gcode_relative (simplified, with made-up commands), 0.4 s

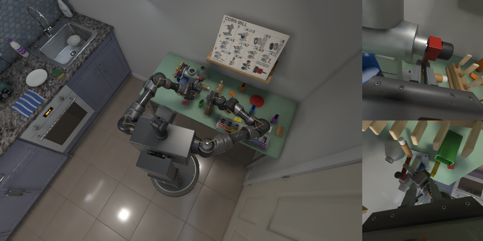R 537 -153 180, 51 67 -54, -81 15 -57, 32. L 686 -72 115, 92 -19 -34, -19 -98 1, 9. Base. Camera -229 -244 1489, 35 15 -92, 29 -96 -5

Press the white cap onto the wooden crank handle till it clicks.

T1 G91 G1 X-32.9 Y-18.2 Z-6.2 A-1.0 B5.3 C5.0 S32.5
T2 G91 G1 X-1.8 Y0.3 Z0.4 A-0.2 B0.0 C0.1 S27.8
